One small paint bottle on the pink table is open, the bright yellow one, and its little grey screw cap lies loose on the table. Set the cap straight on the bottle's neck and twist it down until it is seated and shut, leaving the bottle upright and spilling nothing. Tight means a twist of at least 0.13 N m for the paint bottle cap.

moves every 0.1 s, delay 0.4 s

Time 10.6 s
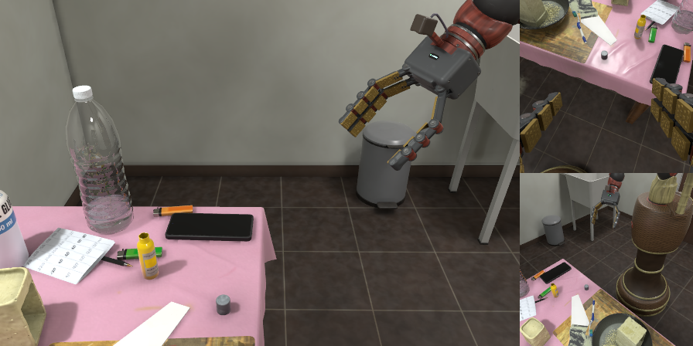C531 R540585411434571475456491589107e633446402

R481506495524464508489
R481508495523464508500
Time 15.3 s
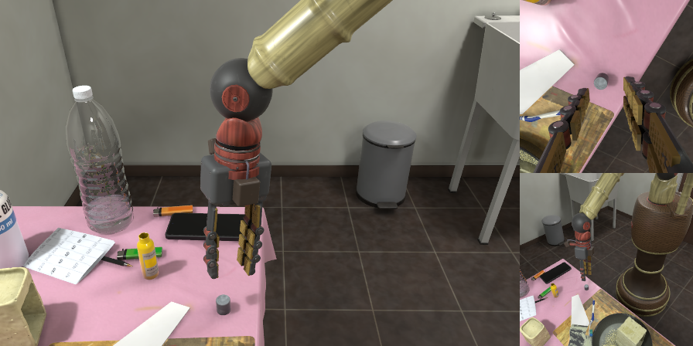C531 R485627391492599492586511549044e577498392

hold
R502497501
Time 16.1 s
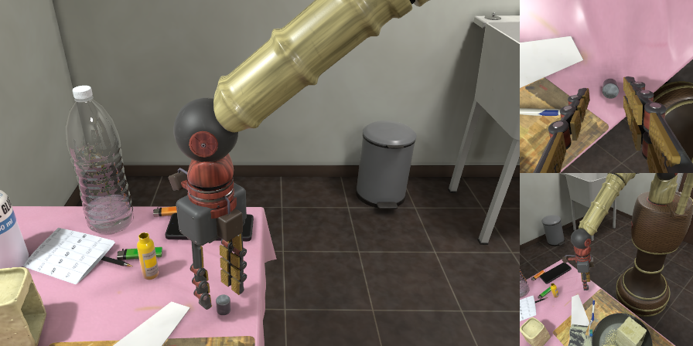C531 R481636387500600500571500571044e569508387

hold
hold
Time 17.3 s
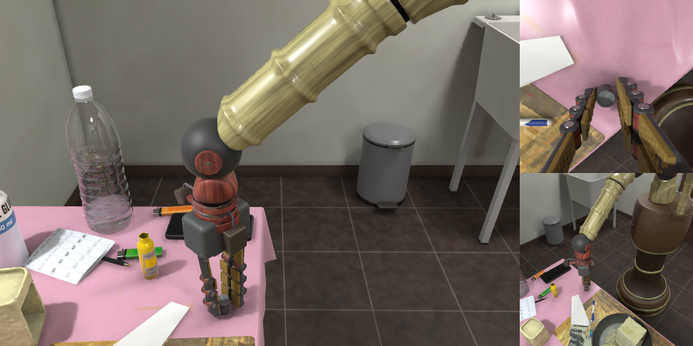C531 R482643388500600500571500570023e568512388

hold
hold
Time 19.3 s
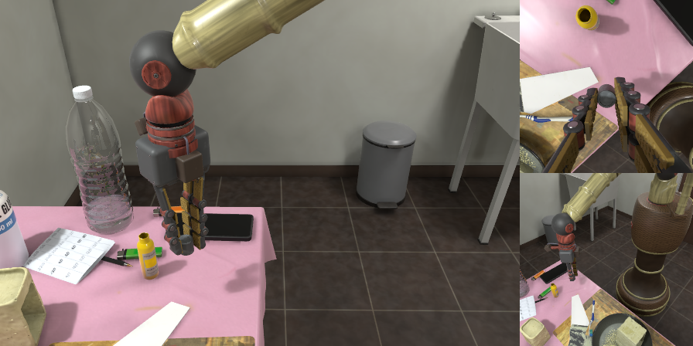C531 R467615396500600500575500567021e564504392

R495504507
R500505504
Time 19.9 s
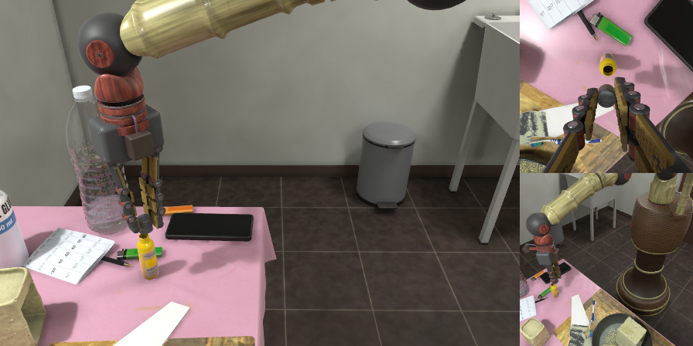C531 R451614404501600500577500563021e553518396

R503497500
hold
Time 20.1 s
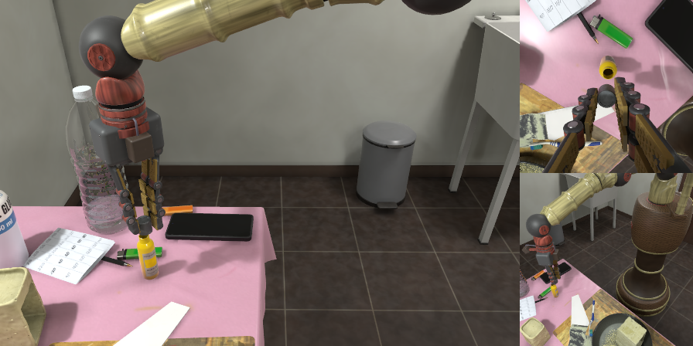C531 R450615405500600500577500563021e553520396

hold
R503498500
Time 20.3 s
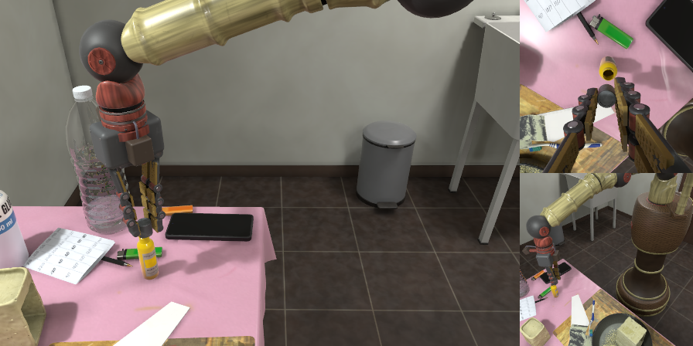C531 R450616405500600500577500563021e553520396

R504498500
hold
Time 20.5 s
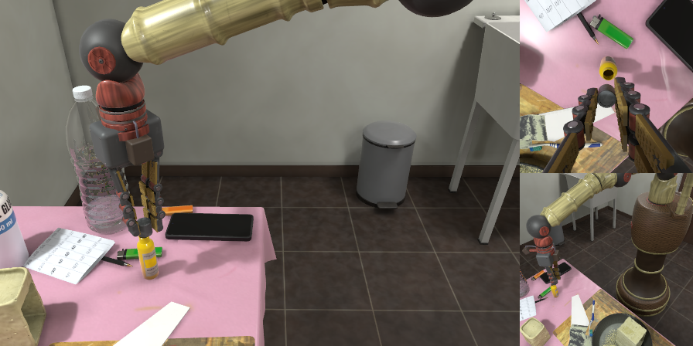C531 R450616405500600500577500563021e553520396

hold
hold
R502498500
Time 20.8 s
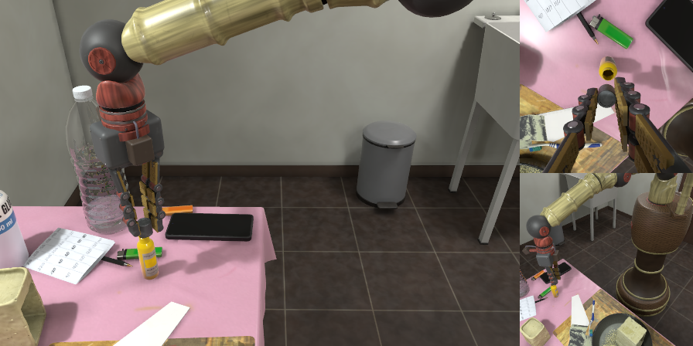C531 R450616405500600500577500563021e553520396

R501499501
R500500503
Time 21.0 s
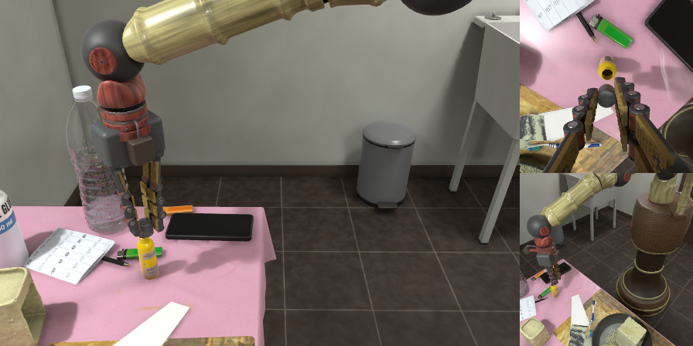C531 R451616405500600500577500563021e553520396

R500500504
R500499505
R500500505
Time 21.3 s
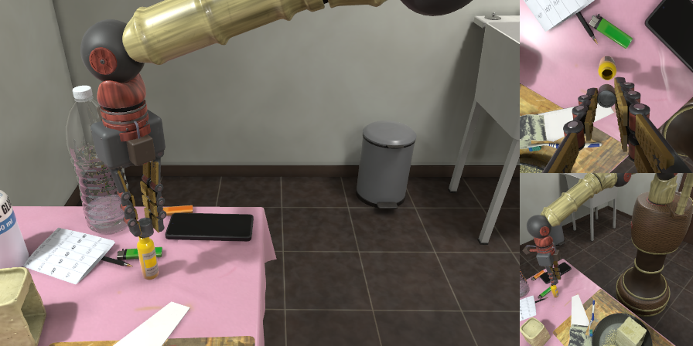C531 R451616405500600500577500563021e553520396

R500501504
R499500504
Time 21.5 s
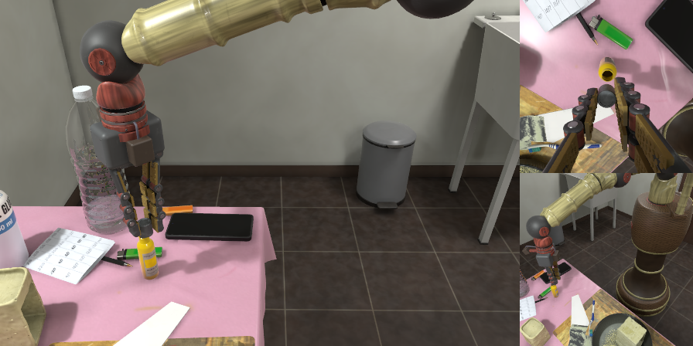C531 R450616405500600500577500563021e553521397

R500500504
R501501503
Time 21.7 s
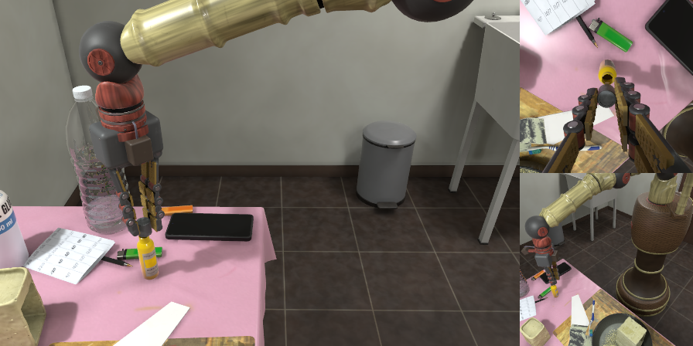C531 R450617406500600500577500563021e552522397

R501501502
R502503501
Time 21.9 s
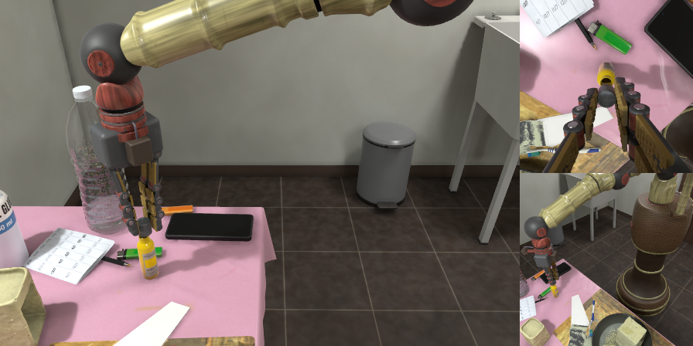C531 R449617407500600500577500563021e552523398

R503504500
R503503499
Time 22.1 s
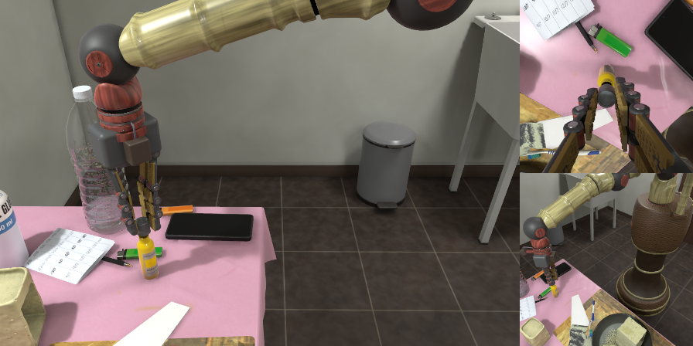C531 R449618408500600500577500563021e551525398

R503503499
R503504500
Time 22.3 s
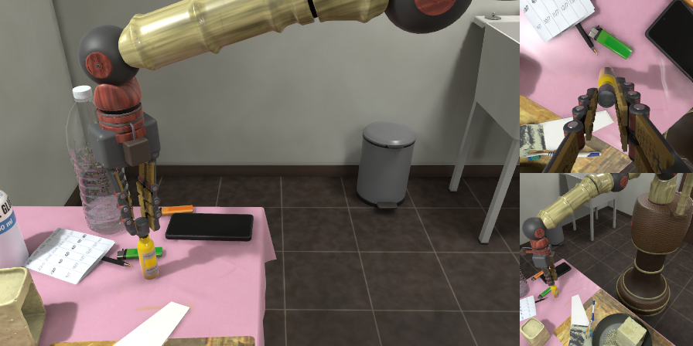C531 R448619409500600500577500563021e551526398

R503504500
R503503500
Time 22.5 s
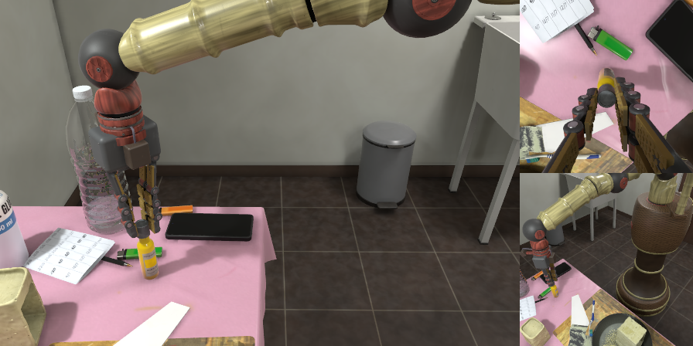C531 R448620409500600500577500563021e551527399

R504497500
hold
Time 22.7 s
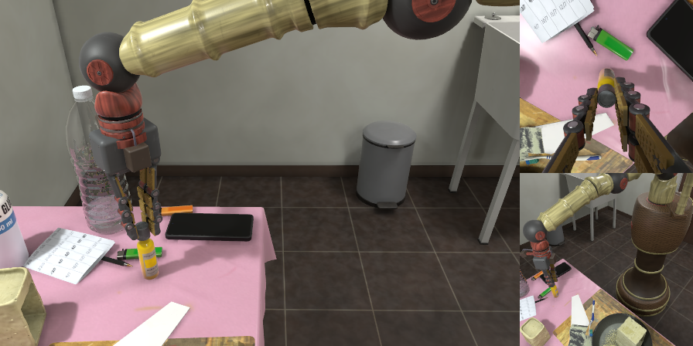C531 R448621409500600500577500563021e551528398

R503498500
hold
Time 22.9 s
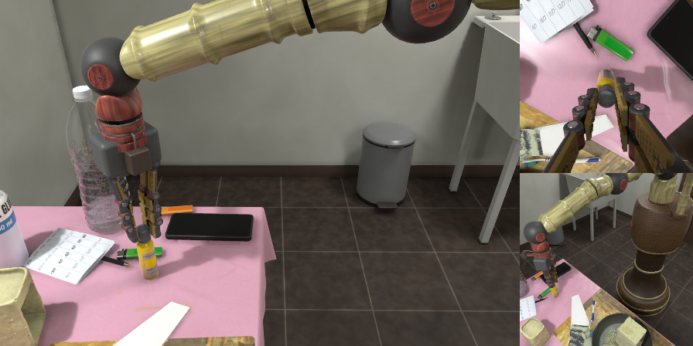C531 R448623409500600500577500563021e551529399

hold
hold
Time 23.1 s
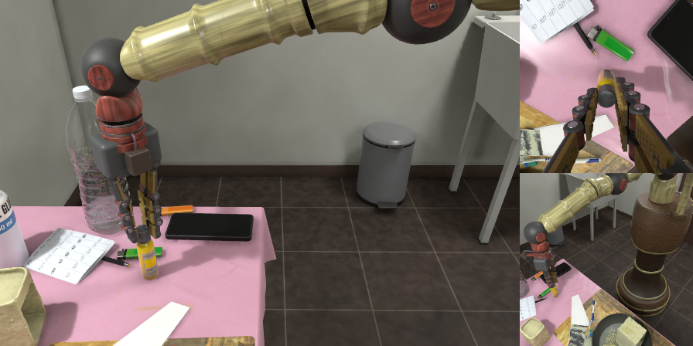C531 R448623409500600500577500563021e551529399

hold
R504500499500506500500
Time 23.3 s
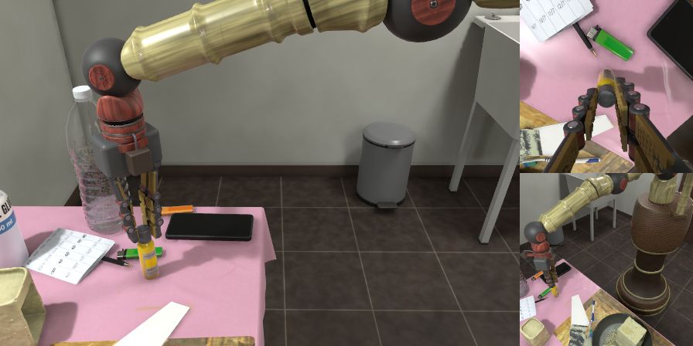C531 R448623409500600500577500563021e551528399

R505502499500514500500
R506505500500525500500
R506508500500536499500
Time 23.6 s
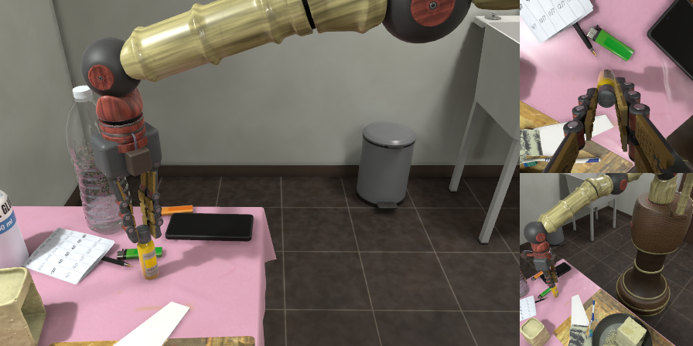C531 R448623409500600500577500563021e551529399

R506510500500543499500
R507512500500545499500
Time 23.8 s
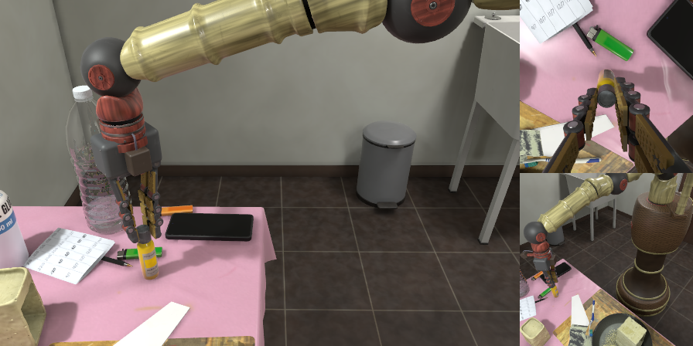C531 R448623409500600500579500561021e551529399

R507513499500545499500
R507514499500545498500
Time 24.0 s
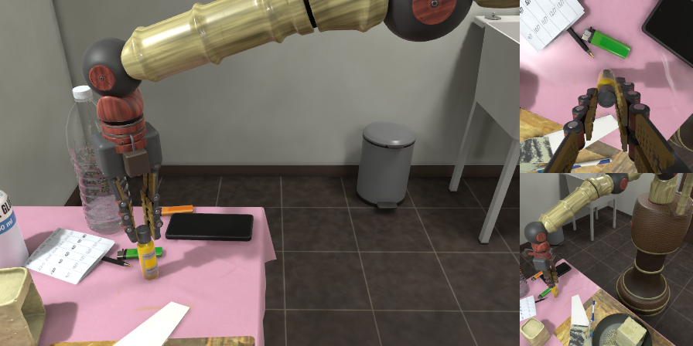C531 R448623409500600500588500548021e551528399

R508514499500545498500
R508515499500546499500
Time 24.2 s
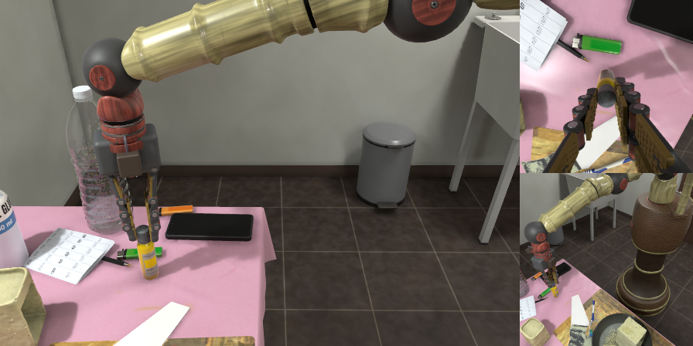C531 R448623409500600500598500520021e550528399

R508515499500546499500
R508514499500545498500
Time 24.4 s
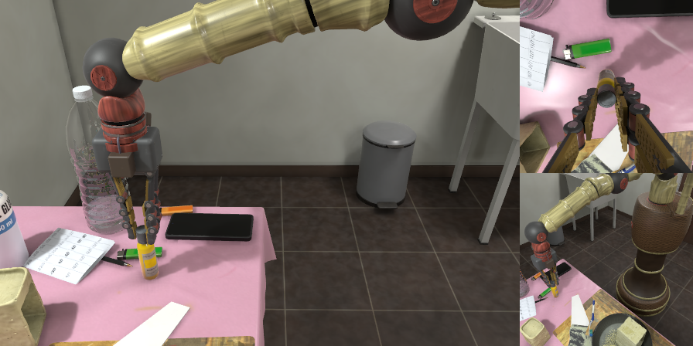C531 R448623409500600500599500488021e550528399

R508515499500545498500
R508515499500545499500
